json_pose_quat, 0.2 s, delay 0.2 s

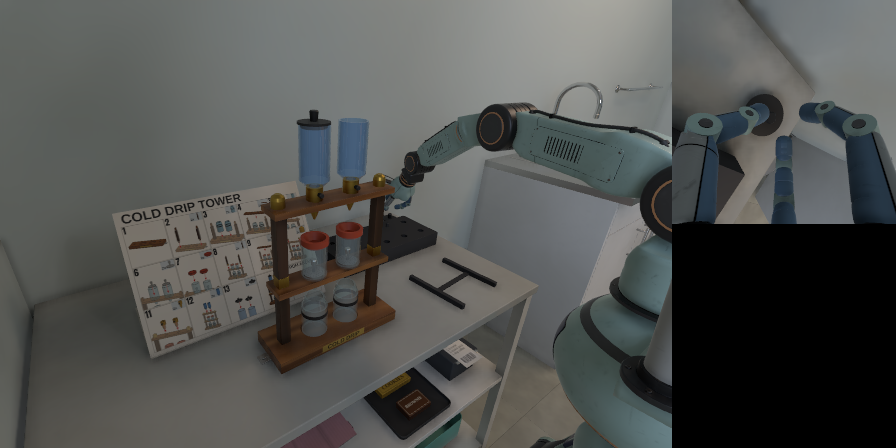R 803 -181 72, 59 -15 -79, 18 -93 31, 34, tips 0 -25 147, 22 13 147, -21 12 147. Base. Camera -106 705 568, 74 -52 -42, -57 -82 3
{"arm": {"position": [0.803, -0.181, 0.072], "rotation": [0.123, 0.937, 0.134, 0.298], "gripper": 0.034, "thumb": [0.000, -0.025, 0.147], "index": [0.022, 0.013, 0.147], "middle": [-0.021, 0.012, 0.147]}, "base": [0.000, 0.000, 0.000]}

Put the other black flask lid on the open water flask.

{"arm": {"position": [0.808, -0.186, 0.061], "rotation": [0.124, 0.936, 0.129, 0.302], "thumb": [0.000, -0.024, 0.146]}}
